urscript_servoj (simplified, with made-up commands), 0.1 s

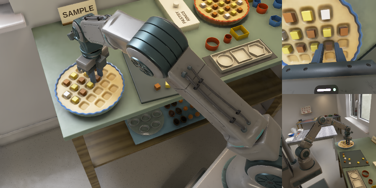R joints -21 49 -28 81 25 56 -22, 659 43 43, 0 0 -100, 16 -99 0, 27. Torso joints 456. Camera 107 407 829, 40 -43 -81, -73 -68 1
servoj([-0.3700, 0.8498, -0.4861, 1.4177, 0.4366, 0.9829, -0.3789])
rq_move(192)
set_torso([0.456])

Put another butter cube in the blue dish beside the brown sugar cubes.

servoj([-0.3721, 0.8326, -0.4909, 1.4140, 0.4280, 1.0021, -0.3739])
